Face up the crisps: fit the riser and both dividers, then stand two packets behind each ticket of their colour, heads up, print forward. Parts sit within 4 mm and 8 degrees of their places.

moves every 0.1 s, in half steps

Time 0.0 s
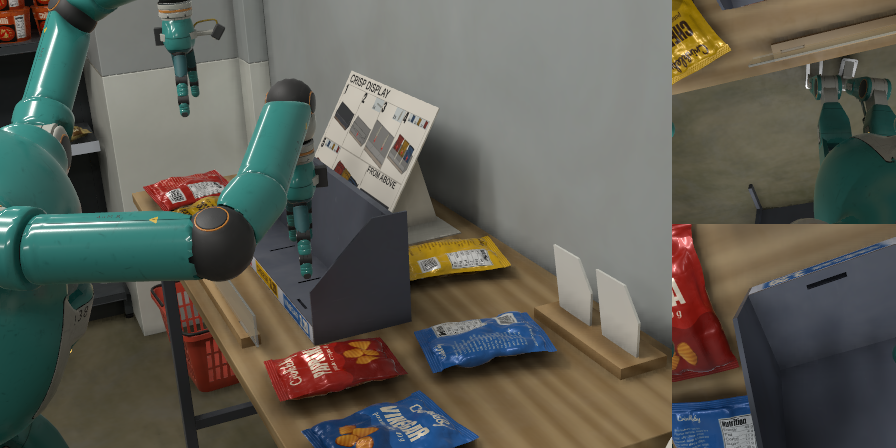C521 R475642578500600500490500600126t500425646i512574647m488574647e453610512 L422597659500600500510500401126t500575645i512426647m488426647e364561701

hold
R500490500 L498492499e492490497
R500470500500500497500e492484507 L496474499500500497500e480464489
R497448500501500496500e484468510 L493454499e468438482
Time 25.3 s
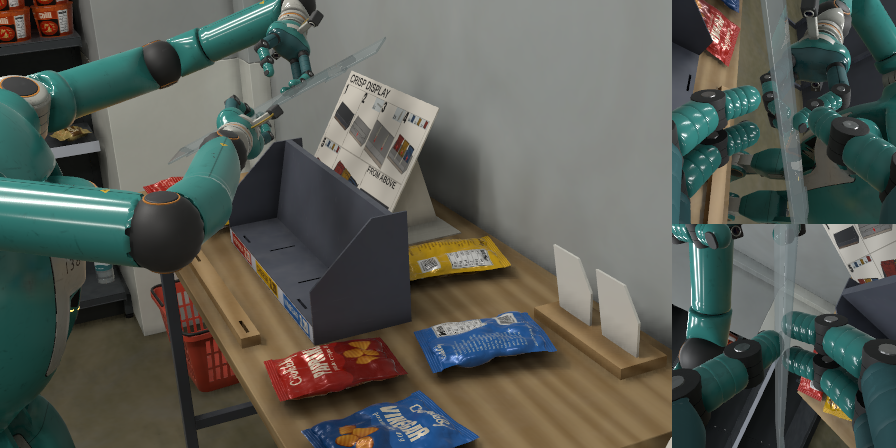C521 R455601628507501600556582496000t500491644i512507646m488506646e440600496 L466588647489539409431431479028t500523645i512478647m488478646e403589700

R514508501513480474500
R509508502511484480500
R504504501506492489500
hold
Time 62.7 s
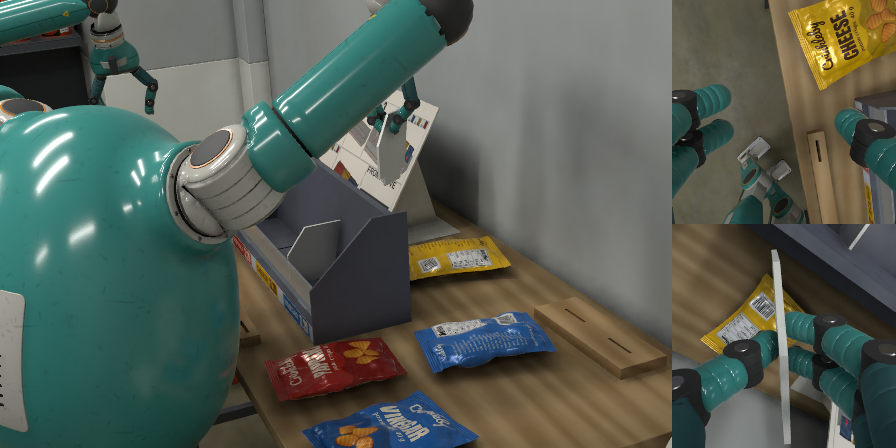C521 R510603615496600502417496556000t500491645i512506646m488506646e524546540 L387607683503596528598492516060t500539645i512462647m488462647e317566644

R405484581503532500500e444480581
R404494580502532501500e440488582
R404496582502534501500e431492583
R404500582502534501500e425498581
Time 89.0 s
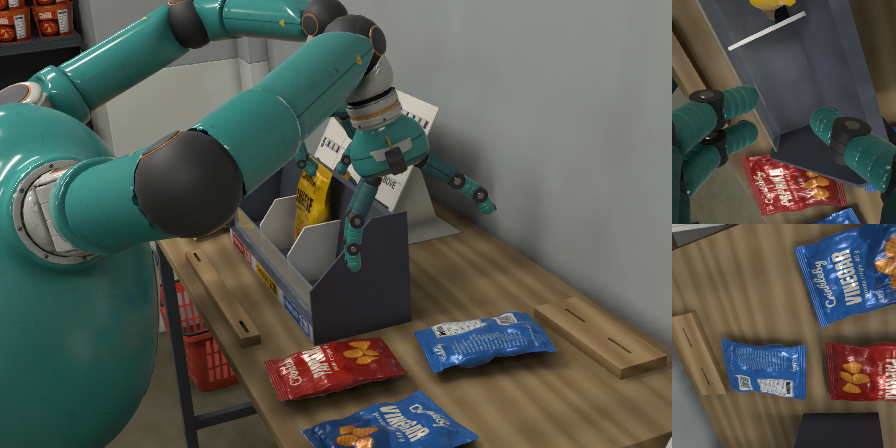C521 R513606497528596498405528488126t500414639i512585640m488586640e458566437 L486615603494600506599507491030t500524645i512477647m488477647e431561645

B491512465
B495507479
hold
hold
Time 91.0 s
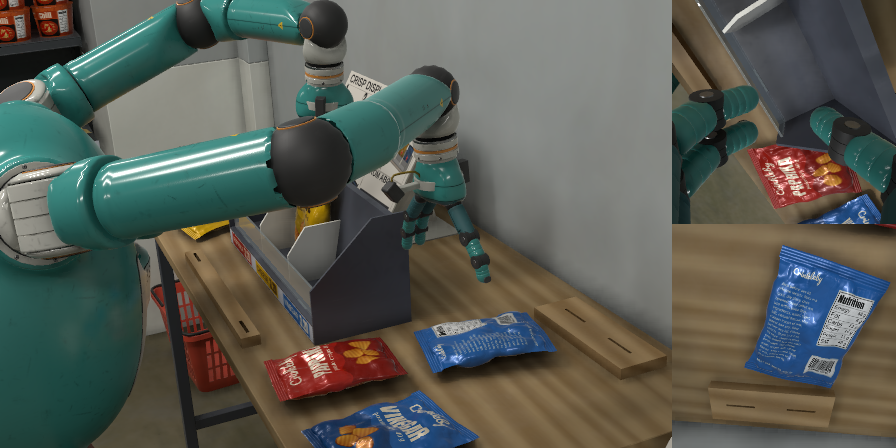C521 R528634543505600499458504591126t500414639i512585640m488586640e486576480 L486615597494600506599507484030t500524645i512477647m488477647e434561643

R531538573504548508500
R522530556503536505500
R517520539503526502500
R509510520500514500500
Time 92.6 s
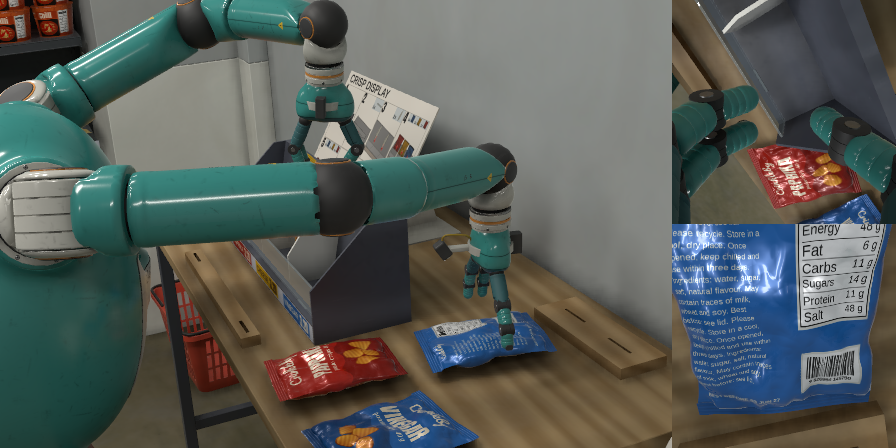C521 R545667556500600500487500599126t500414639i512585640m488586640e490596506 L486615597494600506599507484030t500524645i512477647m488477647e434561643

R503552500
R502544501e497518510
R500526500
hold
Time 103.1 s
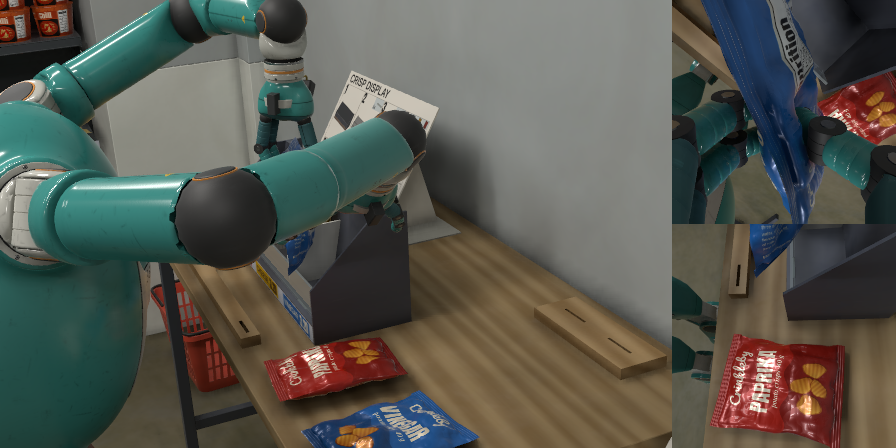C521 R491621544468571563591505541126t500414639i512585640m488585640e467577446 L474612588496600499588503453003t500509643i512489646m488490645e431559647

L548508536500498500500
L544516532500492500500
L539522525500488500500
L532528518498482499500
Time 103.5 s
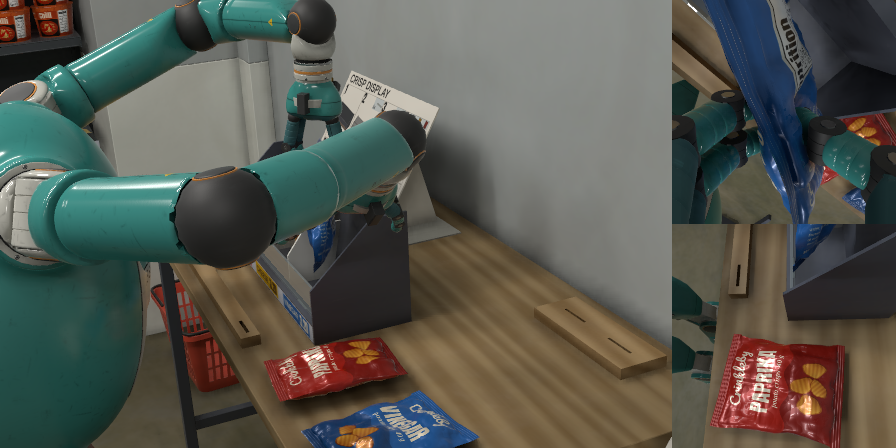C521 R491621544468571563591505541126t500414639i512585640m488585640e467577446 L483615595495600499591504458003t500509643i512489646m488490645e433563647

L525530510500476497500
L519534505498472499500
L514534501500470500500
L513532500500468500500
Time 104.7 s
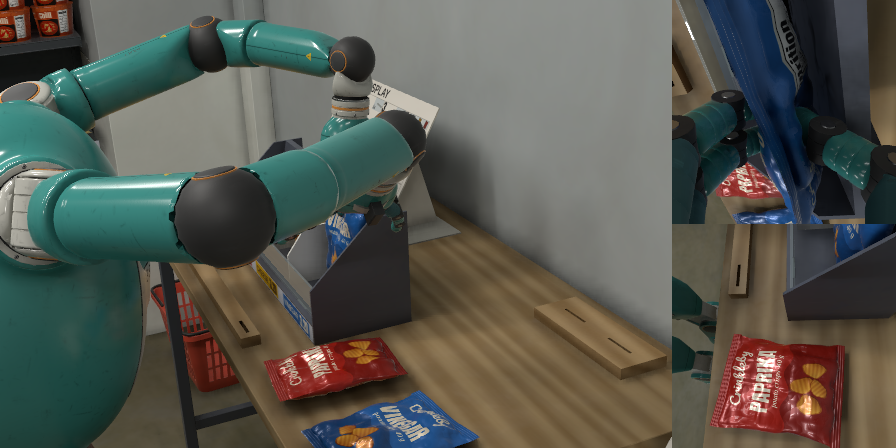C521 R491621544468571563591505541126t500414639i512585640m488585640e467577446 L493632598490599492598511513003t500509644i512489646m488490645e438572644

L506508502
L505508504499500502500m500508497
hold
hold
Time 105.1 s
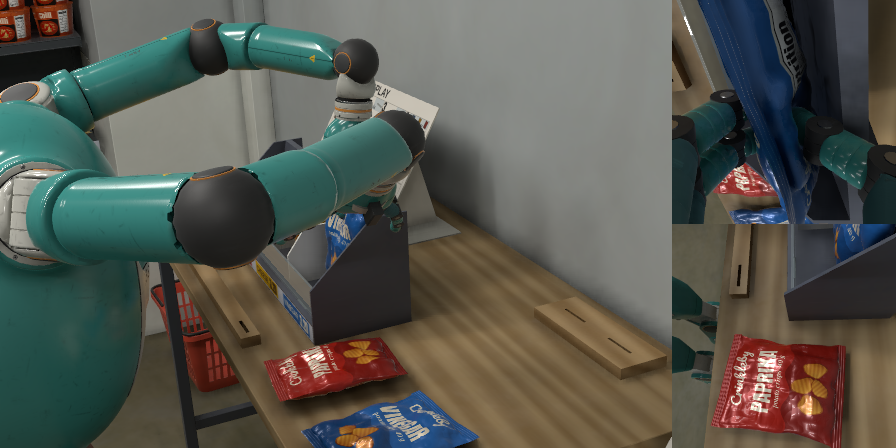C521 R491621544468571563591505541126t500414639i512585640m488585640e467577446 L494632598489599490598512514002t500508643i512488646m488489645e438573644

Li500510496
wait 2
Lt500496497i500507497m500506498
L503506502t500506500i500498499m500497500
L503504502t500515502i500491500m500490501
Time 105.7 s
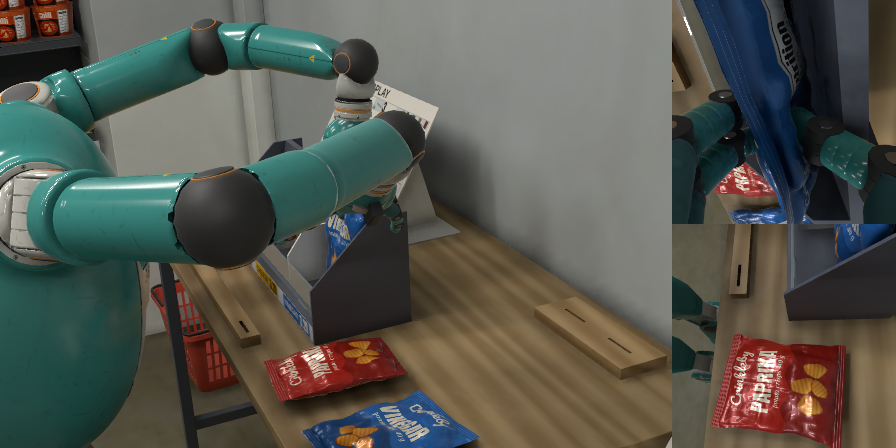C521 R491621544468571563591505541126t500414639i512585640m488585640e467577446 L494632598489599490598512514004t500508643i512487646m488488646e438572644

Lt500516503i500490501m500489501
L508490503t500519504i500491501m500490501
L511474506t500520503i500495500m500495500
L511458506t500518503i500499500m500499500
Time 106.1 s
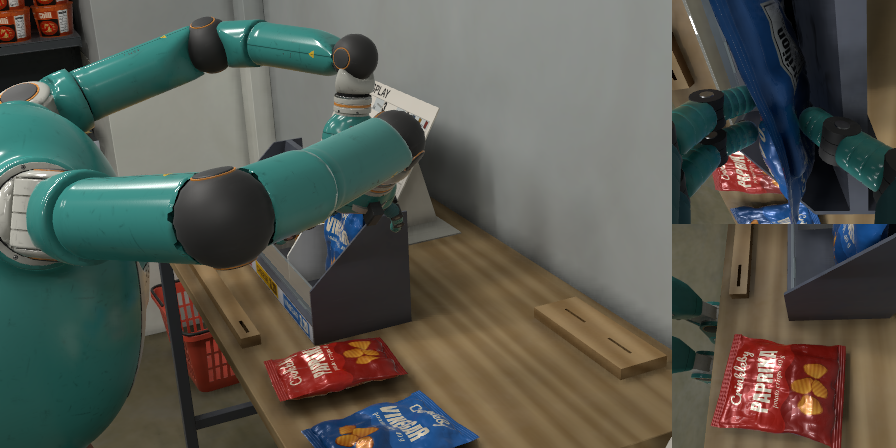C521 R491621544468571563591505541126t500414639i512585640m488585640e467577446 L494629598489599490598513514026t500519644i512477647m488476647e438571644

L509446505502500501500t500515502
L508446503t500512502
L504456501t500502500
L500476500t500493499
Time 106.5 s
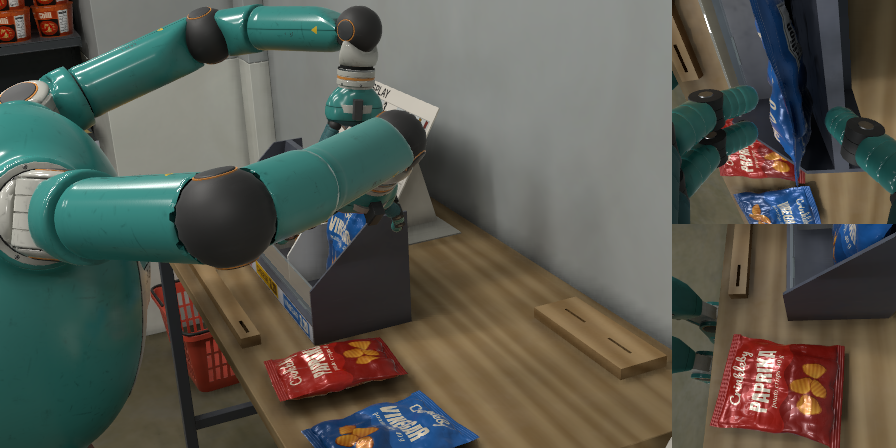C521 R491621544468571563591505541126t500414639i512585640m488585640e467577446 L495619599488599491598513514039t500533646i512477647m488477647e438567641

L500492500t500491499
hold
hold
hold
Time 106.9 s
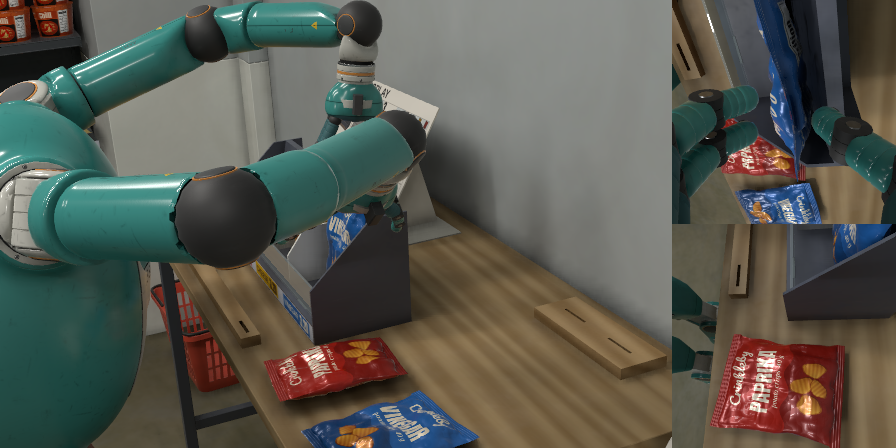C521 R491621544468571563591505541126t500414639i512585640m488585640e467577446 L495618599488599491598513514031t500525645i512477647m488477647e437566640

hold
R496506499499490489500 L488498516501496498500t500502500i500497500m500497500
R491514498496480476500 L471496536504492498500t500511500i500489500m500489500
R486520499492470465500 L457492558507490495500t500514500i500485500m500485500
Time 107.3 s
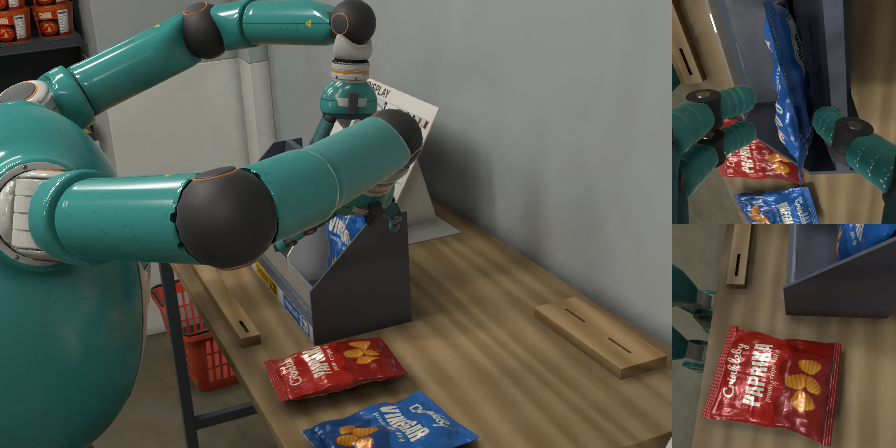C521 R490622543469574560588498547126t500414639i512585640m488585640e467577446 L492617602489599492598512517037t500528646i512474647m488474647e435565645

R483524499489460459500 L447490570508488493500m500488500
R480528497486448453500 L437488583511486493500
R478534495482440452500e518492522 L430488592511484493500
R475536496479436453500 L427488595511482493500
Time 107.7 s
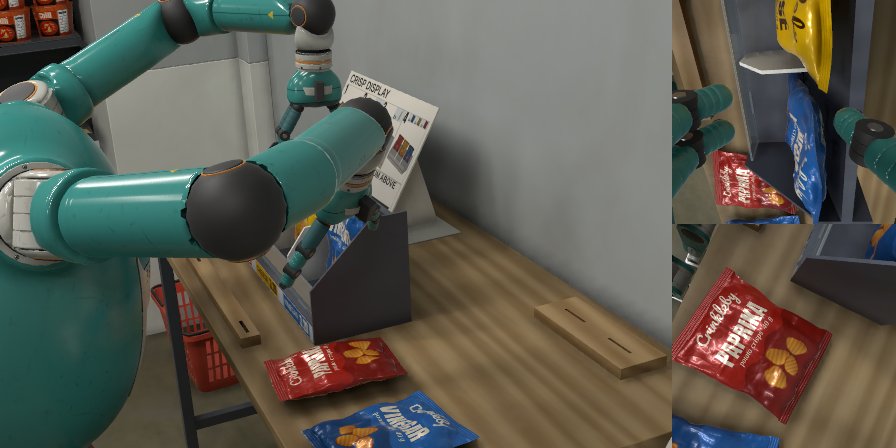C521 R486629542478588542561479577126t500414639i512585640m488585640e470576449 L479615620496600498596505528059t500538645i512462647m488462647e421561663

R477534497478434457500 L429488597509482492500
R478534495475434460500 L427486595510482490500e403484561
R477534497473434466500 L428488594510484490500e398488555
R478530495474438475500 L428486594510484490500e395496549
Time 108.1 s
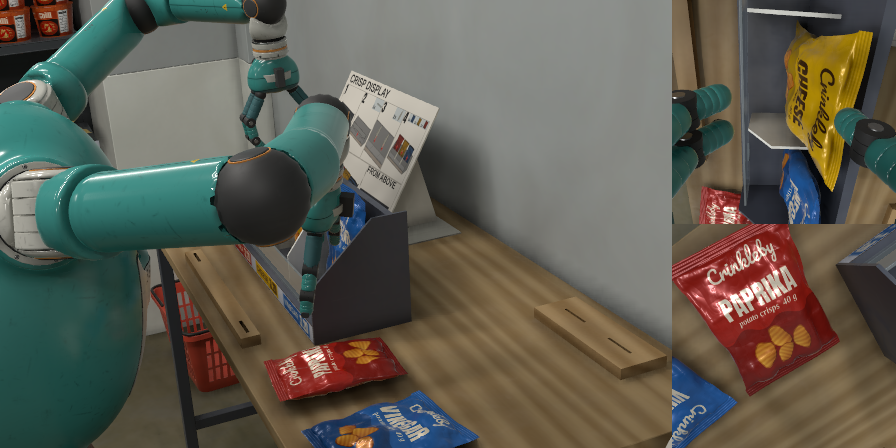C521 R481637541491598517509484598126t500414639i512585640m488585640e476576457 L463612640503600506591495541059t500539645i512462647m488462647e399558677

R482528496476446481500 L430490595509482492500e397502541
R487520497481458485500 L427486595509482492500
R490514500486470489500 L428486594510482490500
R494508501 L428488594509484489500
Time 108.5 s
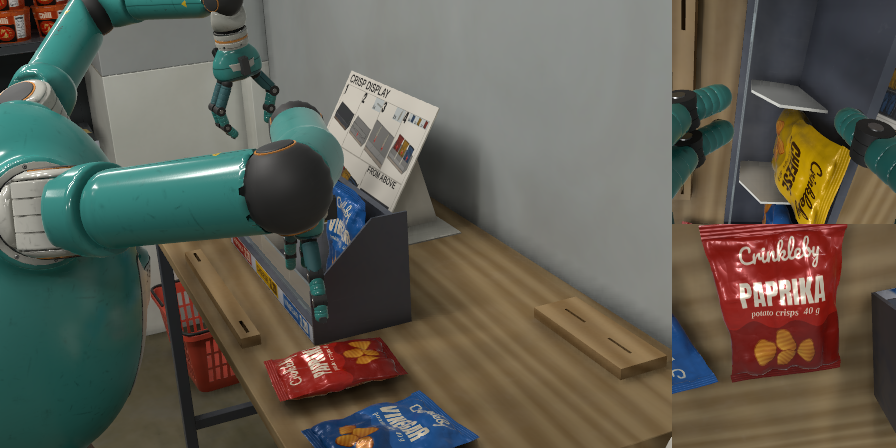C521 R478641540500600502476498597126t500414639i512585640m488585640e480577465 L447609661509599514584485552060t500539645i512462647m488462647e375559684

R498502499497496500500 L432488592509484489500
L437488583507484491500
R500502500500500500500 L446490572506488492500
L459494555505490494500
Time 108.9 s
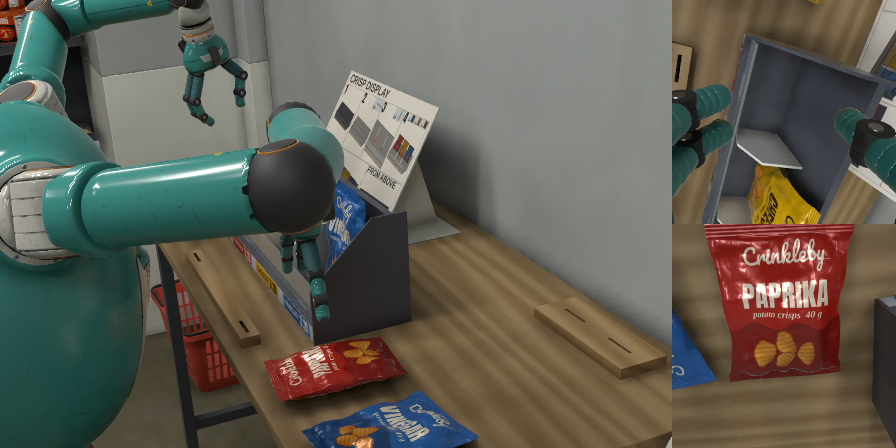C521 R478642540500600500474500597126t500414639i512585640m488585640e481577466 L433607679515597520577476559060t500539645i512462647m488462647e354564686

L472496539504492495500
L485496519
L495498506
hold
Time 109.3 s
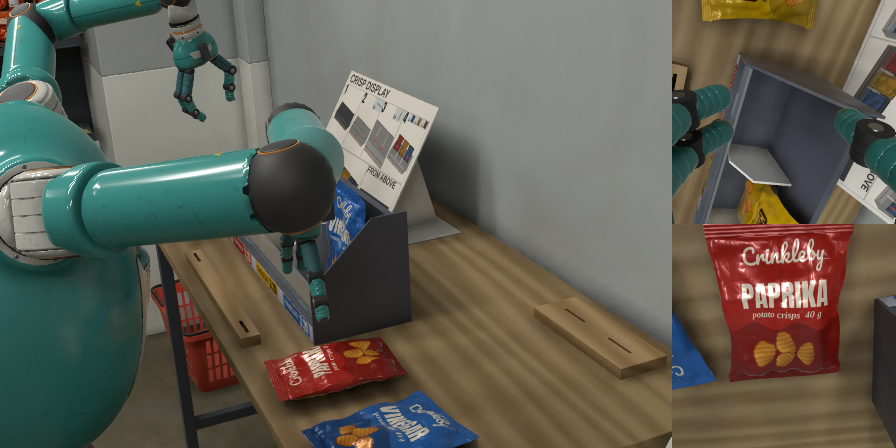C521 R478642540500600500474500597126t500414639i512585640m488585640e481577466 L429606684517596522574473562060t500539645i512462647m488462647e348565685

hold
R509520502
R520544503
R531566506
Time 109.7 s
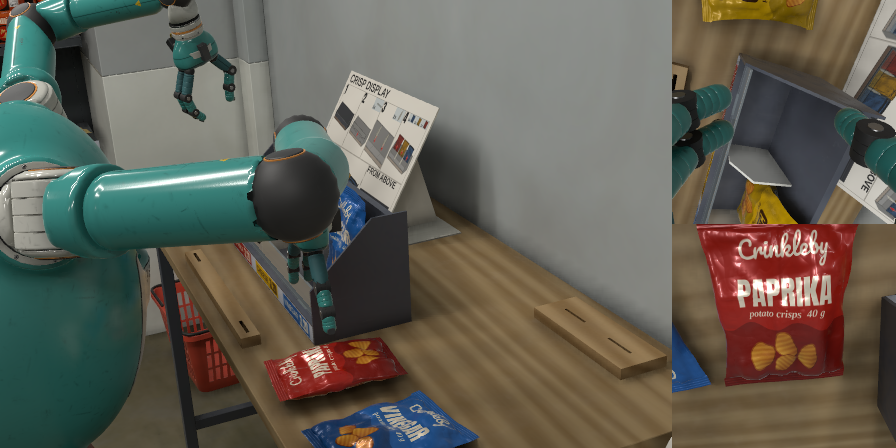C521 R481648541500600500474500597126t500414639i512585640m488585640e482580466 L429606684516596522574473562060t500539645i512462647m488462647e348565685

R537580509
R534584509
R526582505e510538513
R516572502e507530511
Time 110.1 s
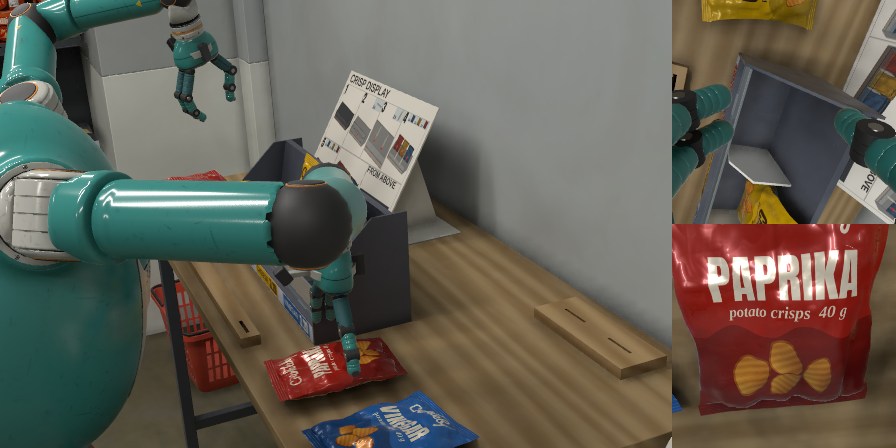C521 R487664542500600500474500597126t500414639i512585640m488585640e484589469 L429606684516596522574473562060t500539645i512462647m488462647e348565685

R507560501 L500500500
R502550501
R500544500
R500526500
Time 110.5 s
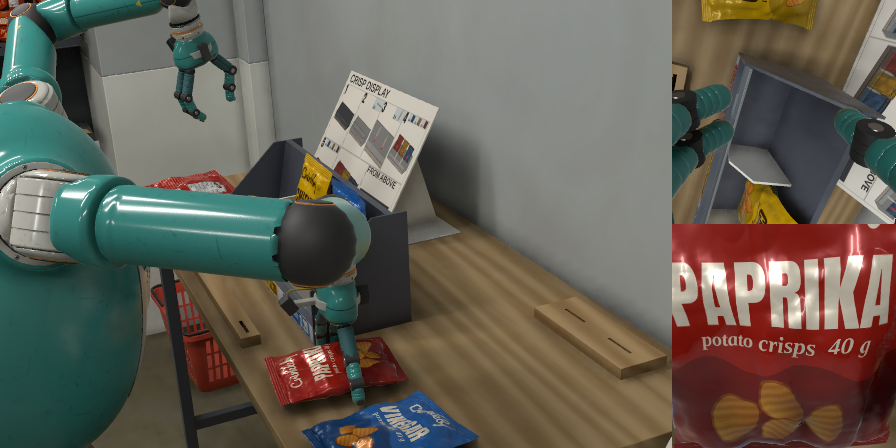C521 R488676542500600500474500597126t500414639i512585640m488585640e485595471 L429606684516596522574473562060t500539645i512462647m488462647e348565685

hold
hold
hold
hold
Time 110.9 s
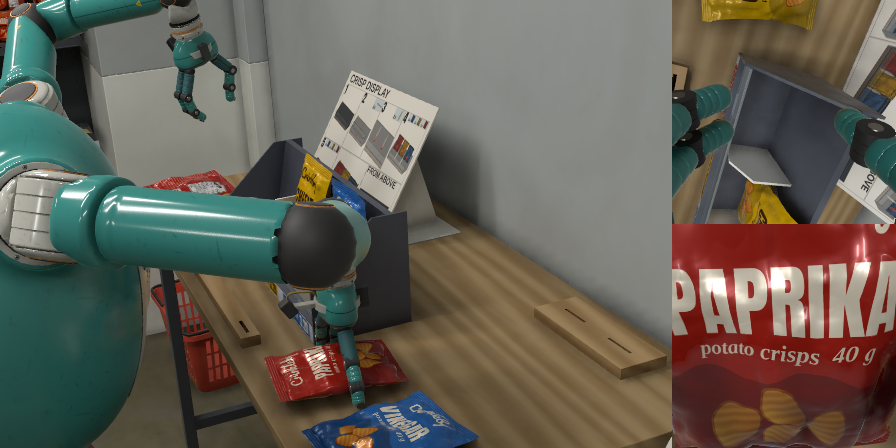C521 R488677542500600500474500597126t500414639i512585640m488585640e485596471 L429606684516596522574473562060t500539645i512462647m488462647e348565685

hold
hold
Rt500510506i500494504m500494504 L504496495497498500500
R500498500500502500500t500516506i500489507m500489507 L506492492493498499500
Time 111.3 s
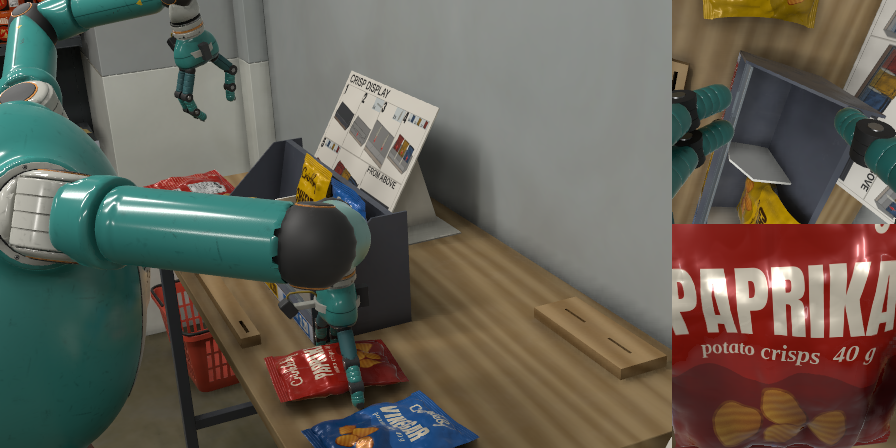C521 R488677542500600500474500597126t500418642i512583641m488583641e485596471 L430605684516597521574474563060t500539645i512462647m488462647e349565685

Rt500515505i500489506m500489506 L507490491491498498500
Rt500510502i500488504m500488504 L506490492490496500500
Rt500503501i500488502m500488502 L507492491492496501500
Rt500501501i500488501m500488501 L509490492492498501500
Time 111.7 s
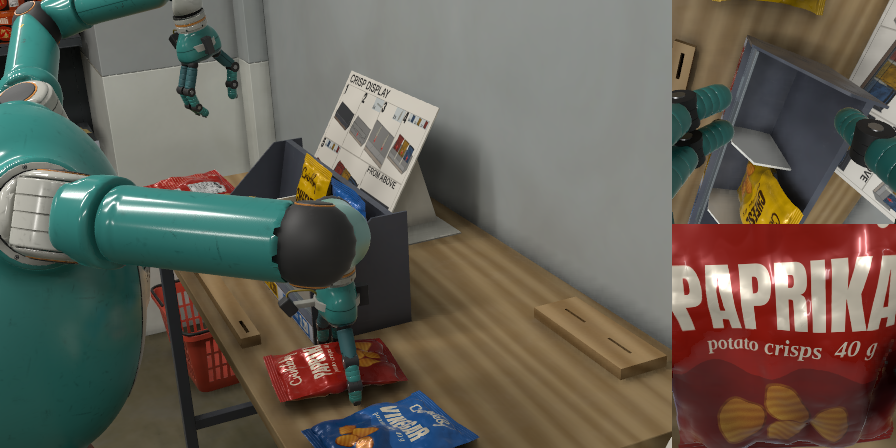C521 R488676543500600500475500597125t500428645i512570646m488570646e485595471 L431604682516598514572479566060t500539645i512462647m488462647e351565685

Rt500502501i500488501m500487501 L510488487490498500500
R500504497t500506501i500494501m500493501 L510486487487496500500
Rt500512501i500493501m500493501 L512484484484494500500
Rt500507502i500497501m500497501 L515484484483494502500
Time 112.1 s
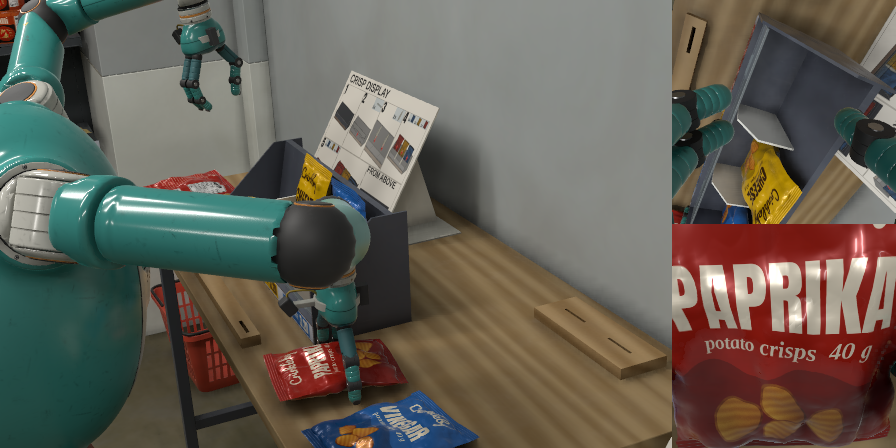C521 R488676542500600501475499597116t500431645i512565646m488565646e485595471 L434600678516599505570486570060t500539645i512462647m488462647e354564686

R500502497i500493501m500492501 L514484483483494502500
R498498499t500509503i500489502m500489502 L512484484484494500500
R498486499t500510503i500488502m500488502 L514482483484494500500
R500470500t500510502i500490502m500489502 L514482483483494502500
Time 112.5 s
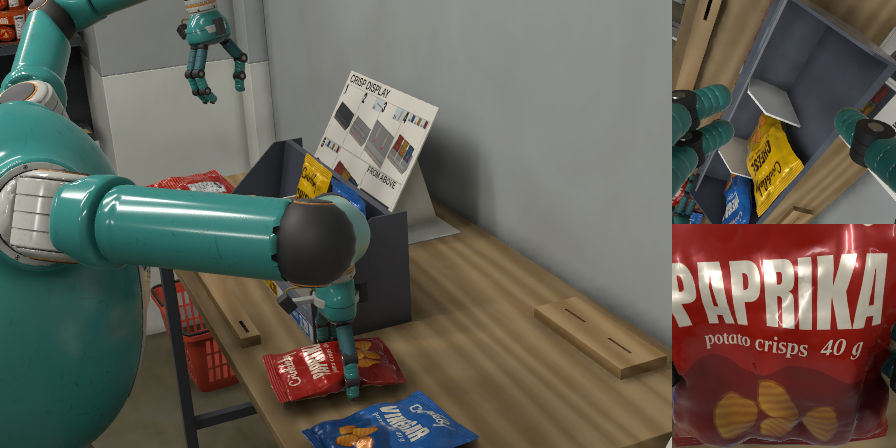C521 R488674542500600500475500597104t500436647i512558647m488558647e485595471 L437597675515599493567495574060t500539645i512462647m488462647e358563686

R502452501t500508501i500492501m500491501 L515480481480494502500e521486496
R500438500t500507500 L516480480479494504500
R498420506501504498500t500507500i500493500m500492500 L517478478479492504500
R494408513503510500500t500508500i500493500m500492500 L516482480479492504500
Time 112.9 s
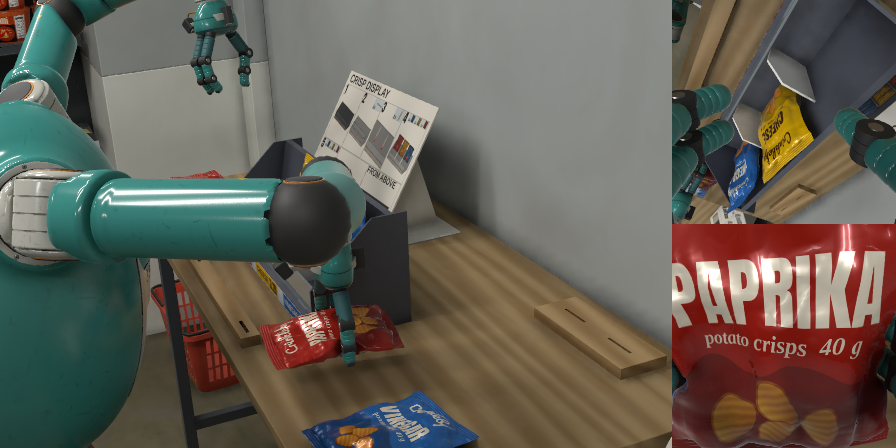C521 R487659543501600501477499597097t500440647i512554648m488554647e484588469 L440592670513597479563508577060t500539645i512462647m488462647e362560685

R489396527507518498500i500493500m500491500 L516480480479494504500
R486390537511526496500t500506500m500493500e497446510 L516480480479494504500
R484388543512532494500t500503500i500496500m500495500e498444516 L517480478479492504500
R483392548514536496500e499448524 L517480478479492504500
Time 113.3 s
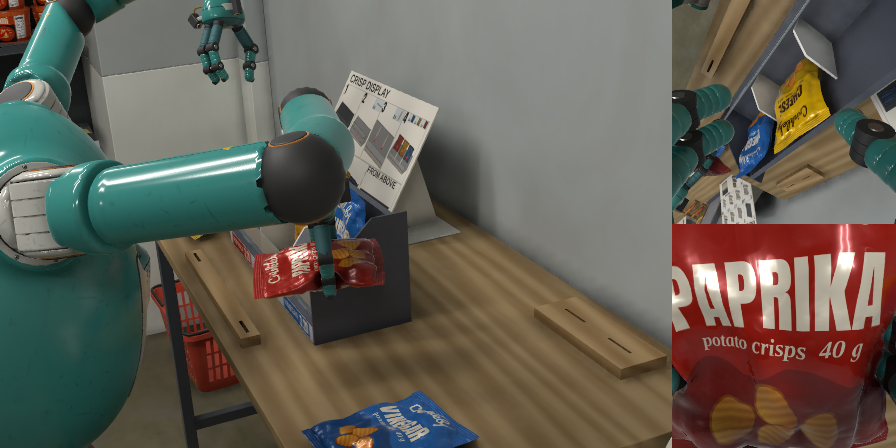C521 R484635552506599509497491600094t500441646i512552647m488553647e483577471 L444588665512593464558522578060t500539645i512462647m488462647e367560685

R477402561520542498500t500502500e501454531 L517480478479494504500
R473418576525552497500m500496500 L517480478479494504500
R468438592531564499500t500503500i500498500 L516478480481494505500
R463452601537570501500 L516478480479494507500
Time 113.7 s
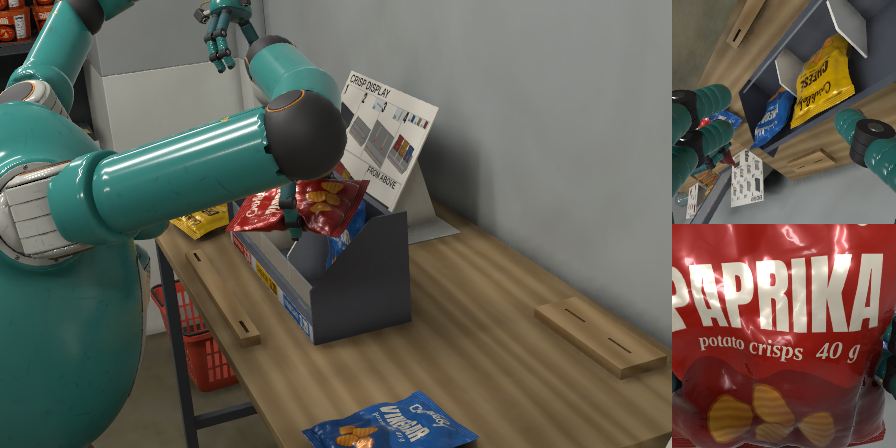C521 R479620567513597522531475592096t500439645i512552647m488553647e484568480 L447583660511587453555534576060t500539645i512462647m488462647e372559685

R461460604542572505500t500503500 L516482480479494507500
R462462605544570509500m500497500 L517482478481494505500
R462462605546568513500 L517482478481494505500
R462462605549566516500e498480580 L515484478481494505500
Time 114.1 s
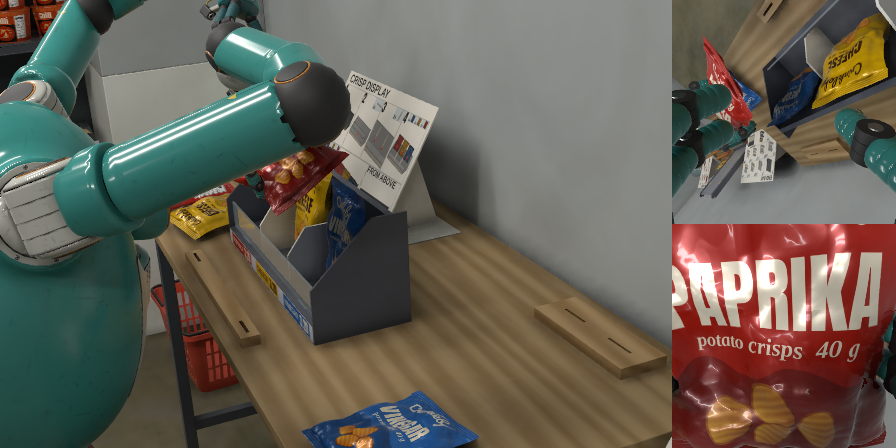C521 R470610593525586544576454546097t500439645i512552647m488553646e486564496 L452579655510579439549549572060t500539645i512462647m488462647e376559684

R463464601549562518500e494484579 L515484478481496505500
R466466595548556520500e492492578 L515484478481496505500
R471470582542548521500 L515484478482496506500
R477478568536538519500t500503501 L516490477482494506500
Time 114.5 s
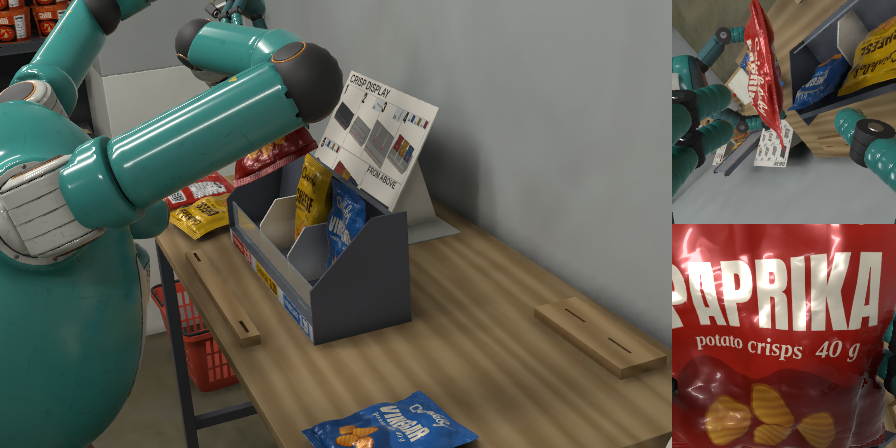C521 R463603613533574559592460498097t500439645i512552647m488553646e484562514 L455575650509570429545561566060t500539645i512462647m488462647e380559684

R483480553530528514500i500498500 L515508461486496504500
R486486537521520509500 L511530445490498503500
R494492518511510506500 L508542442
R498498506 L504544447497500500500
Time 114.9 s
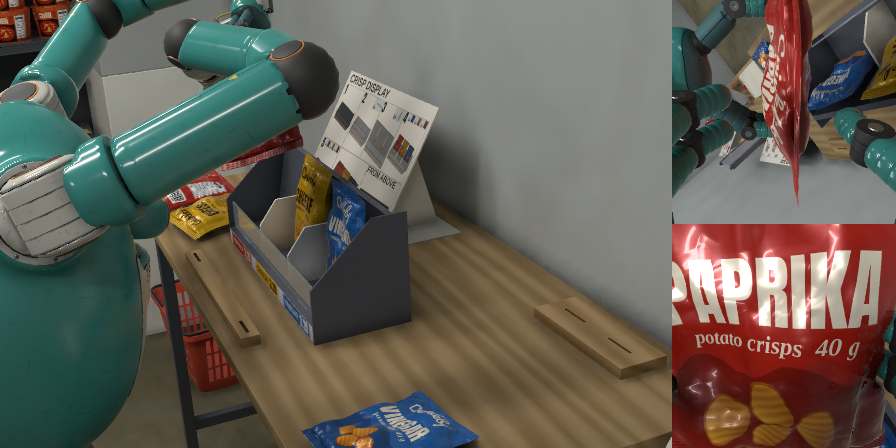C521 R461600620536568564593467482098t500438645i512552647m488553646e482563521 L457581639509566425543565563060t500539645i512462647m488462647e380561684

L502538456
L503530464
L502518481
hold
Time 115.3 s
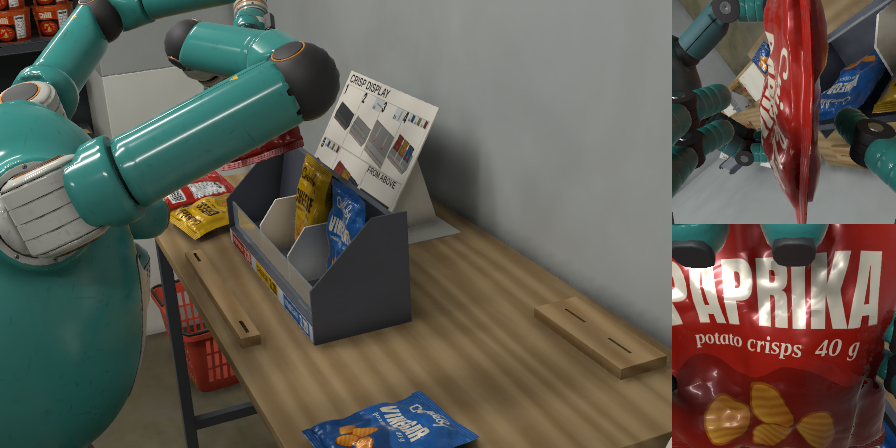C521 R461600620536568564593467482098t500438645i512552647m488553646e483563521 L458587633509566425542566562060t500539645i512462647m488462647e381562685

hold
hold
hold
hold
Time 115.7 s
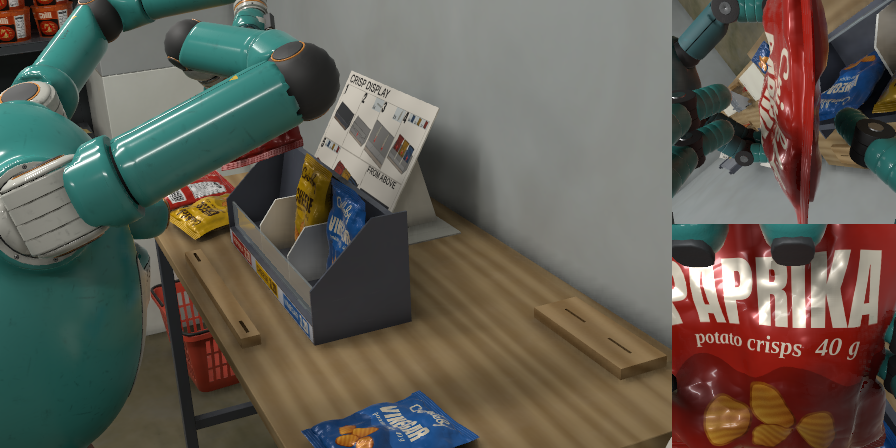C521 R461600620536568564593467483098t500438645i512552647m488553646e483563521 L458587633509566425543566562060t500539645i512462647m488462647e380563685

L500500503499500502500t500497500i500503500m500503500
L501502506498498503500t500488500i500512500m500512500
L501504506496498505500t500488500i500512500m500512500
Lt500488500i500512500m500512500
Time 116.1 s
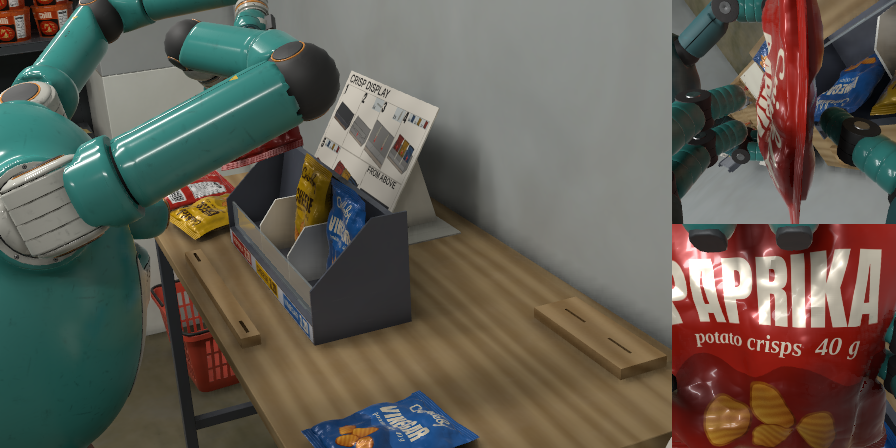C521 R461600620536568564593467483098t500438645i512552647m488553646e483563521 L458587634508564424540568561040t500528646i512472647m488472647e381563685

L499502502499500502500t500488500i500513500m500513500
L500500500t500488500i500512500m500513500
Lt500488500i500512500m500512500
Lt500495499i500504499m500504499
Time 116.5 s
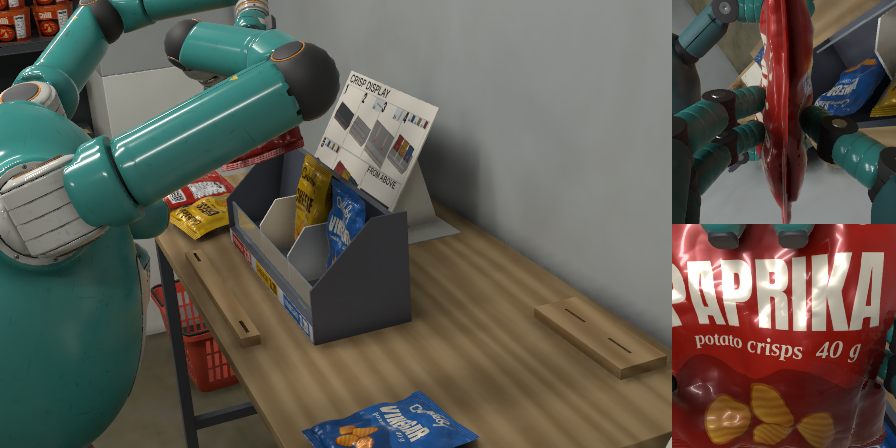C521 R461600620536568564593467483098t500438645i512552647m488553646e483563521 L458587634508564424540568561016t500517646i512484647m488484648e381563685

Lt500489496i500509497m500509497
Lt500483493i500513495m500514495
hold
Lm500511496
hold
R500500497 Li500509497m500510496
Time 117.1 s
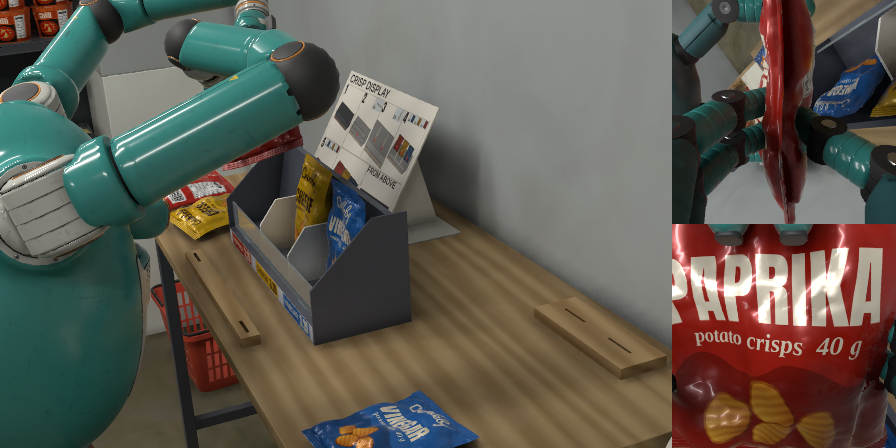C521 R461600620536568564593467482098t500437645i512553647m488553646e483563521 L458587634508564423540568561004t500510644i512489645m488489646e381563685

R494488488t500499501i500504500m500503501
R487474474t500487499i500518498m500517499 Lt500489495
R478458457t500482496i500527494m500527495 L498502503503500500500
R473450443499502502500t500484495i500526493m500526493e491460460 L494504508506502499500
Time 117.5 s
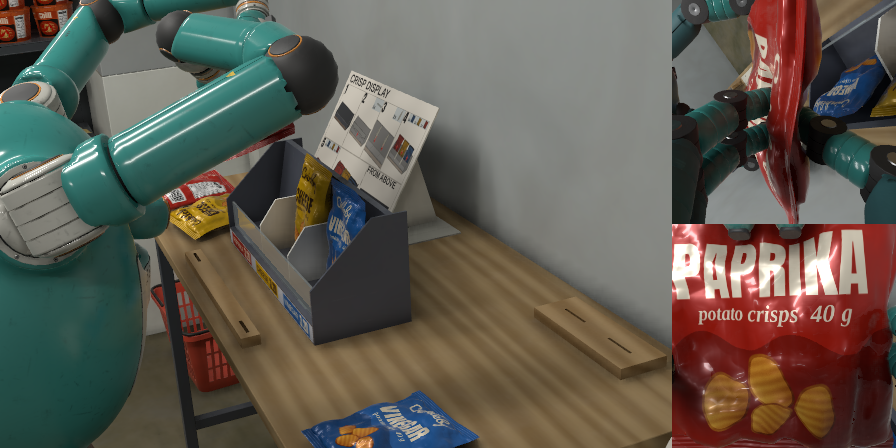C521 R459596616536568564593467483119t500428644i512564646m488564647e482560518 L458587634508564424540568561003t500510644i512490646m488490646e381563685

R493470425498508509500t500487494i500518494m500518493e500476439 L487506513510502500500
R521506409495514519500t500492496i500508497m500508496e513508416 L481510518516502500500m500507497
R543534401492518527500i500502499m500502499e517528401 L473518525524504499500t500491496i500507497
R550542402489520527500t500499500 L467520532531504496500
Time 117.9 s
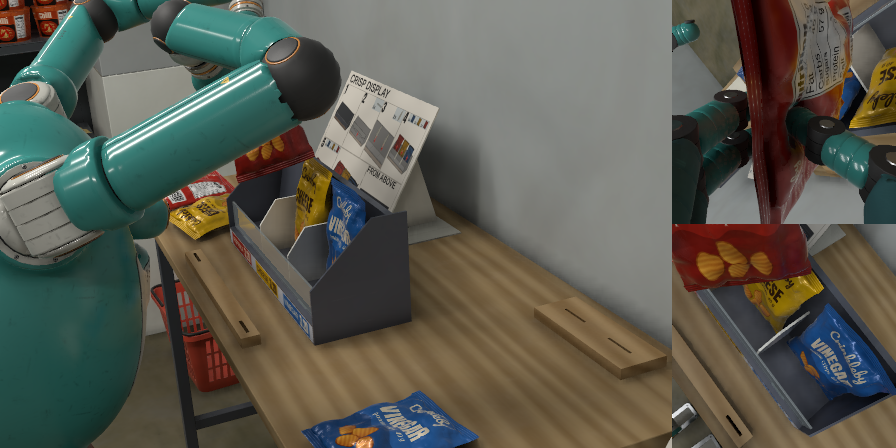C521 R460593599534573560594475477126t500413638i512585640m488585640e484559501 L454590637507571430541562567001t500509644i512490646m488491645e378562685

R551548403489522527500t500501500 L458524541537506496500t500492497m500506498
R550548404487522526500t500502501 L449530549541508497500i500506498
R550548404489522524500 L446532552545508498500t500493497
R551548403487524523500 L445534553548508497500t500493497m500506498
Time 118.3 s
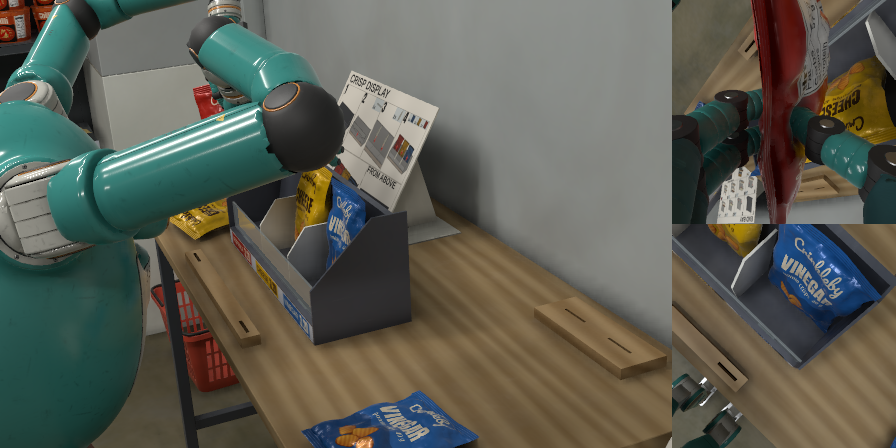C521 R472605575526584547592493461126t500414639i512585640m488585640e483567478 L443597648506590456546537581002t500509644i512491646m488490646e369561686

R551548403487524523500 L447534550547510499500t500494498i500504499m500505499
R552548406487524523500e465516416 L450534547543510501500t500496498i500503499m500504499
R553548404485526522500 L455532541537508501500t500496498i500502499m500503499e463502499
R552548406485526519500 L463530534531506499500t500497499m500502499e467500497
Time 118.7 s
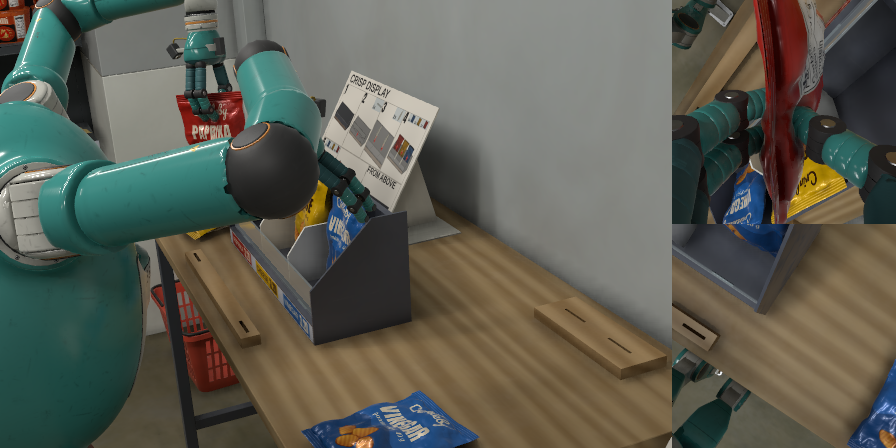C521 R483616553519592534583503445126t500414639i512585640m488585640e476572459 L432605659503599486552510585003t500510645i512491646m488490646e360562686

R550546404485526519500 L473524525524506499500t500498500i500501500m500501500
R551548403485526519500 L481520518517504501500
R553548404485526516500 L487514513512502502500t500498499i500500501m500501500
R553548404483528515500 L492510507507500501500i500501500
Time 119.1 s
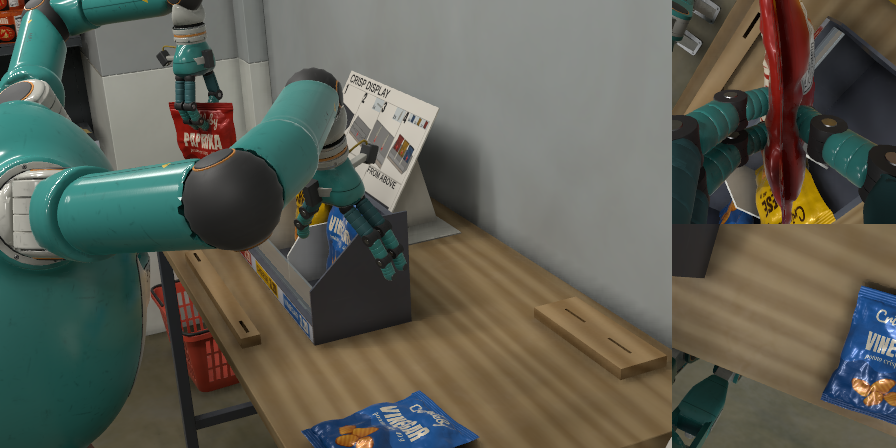C521 R495626532512597521570507429126t500414639i512585640m488585640e468574448 L427609664504600500554498584005t500512646i512490646m488489647e355563685

R550548404483528515500 Lt500498499
R550548407482526514500 L499502502
R547544415483524512500 Li500501500
R541538425485522509500 Lm500501500
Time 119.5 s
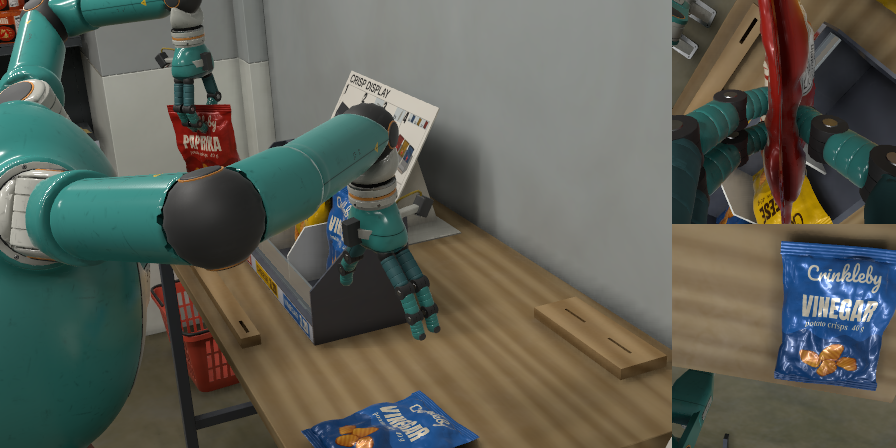C521 R505637512504600507554504416126t500414639i512585640m488585640e464576444 L427610664503600501554497584005t500512646i512490647m488489647e355563685

R532530441488518506500
R522522456491512505500
R514512476495506503500
hold
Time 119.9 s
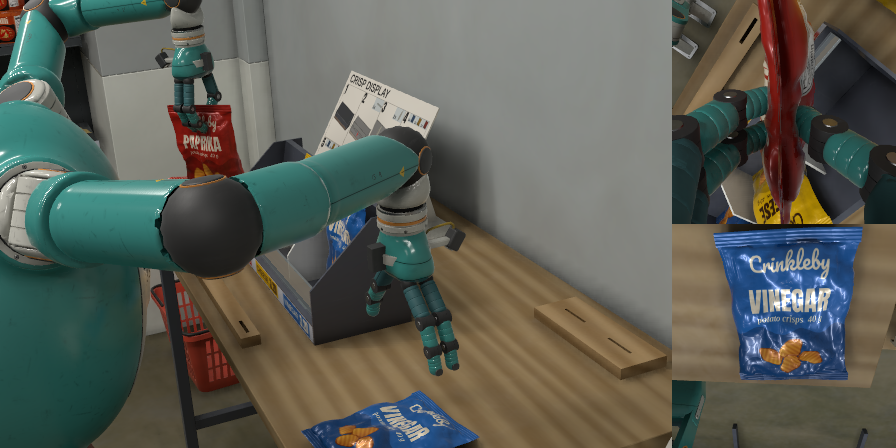C521 R510642501500600501546501411126t500414639i512585640m488585640e464578443 L427610664503600501554497584006t500512646i512489647m488489647e355563685

R500500500
hold
hold
hold
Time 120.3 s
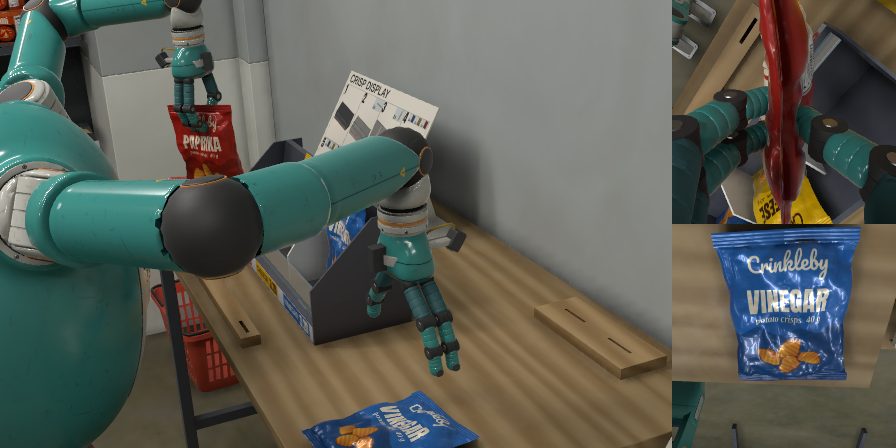C521 R510642501500600500546500411126t500414639i512585640m488585640e464578443 L427610664503600501554497584006t500512646i512489647m488489647e355563685

hold
hold
hold
hold
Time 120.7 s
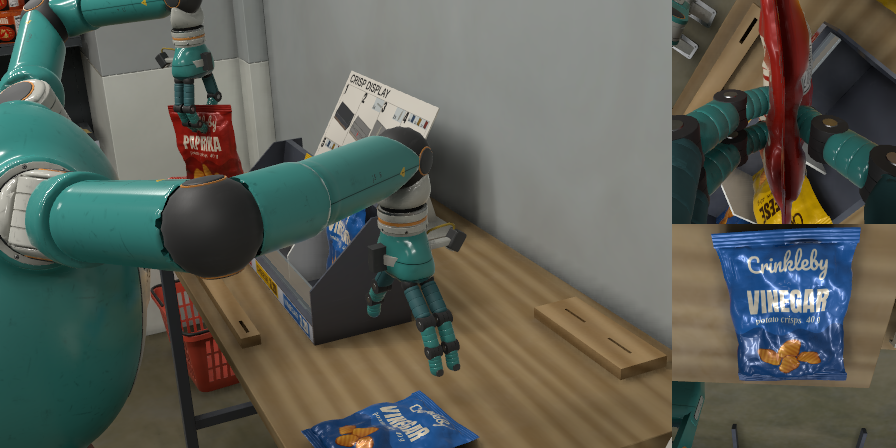C521 R510642501500600500546500411126t500414639i512585640m488585640e464578443 L427610664503600501554497584006t500512646i512489647m488489647e355563685

hold
hold
hold
L506500502500502503500
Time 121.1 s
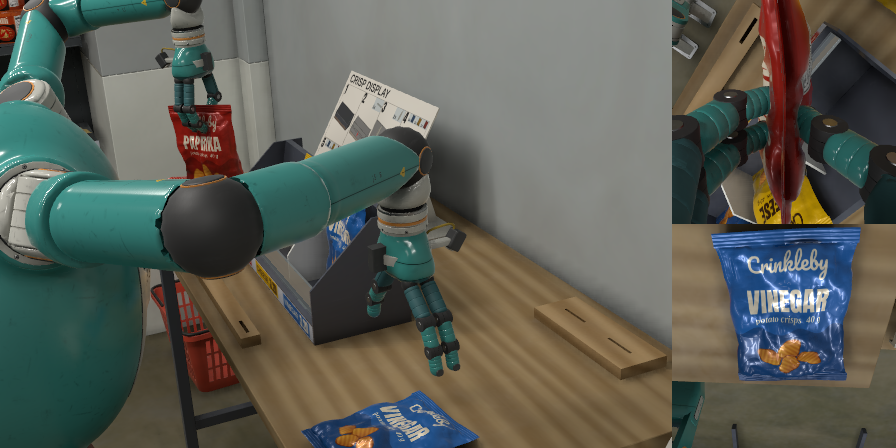C521 R510642501500600500546500411126t500414639i512585640m488585640e464578443 L427610664503600501554497584006t500512646i512489647m488489647e355563685

L515500504499504504500
L527502508498504506500
L535502510498504506500
L547504509498504506500
